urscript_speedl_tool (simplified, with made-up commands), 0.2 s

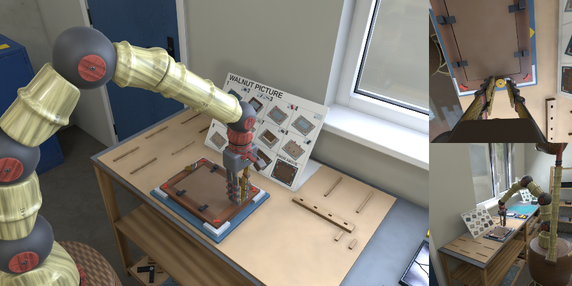R 64 735 755, 2 100 0, 76 -1 65, 29. Camera 1597, -1 58 81, 100 2 0

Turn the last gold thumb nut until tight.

speedl(in_tool([-0.004, -0.029, -0.222, 0.02, 0.00, 0.00]), a=5)
rq_move(139)
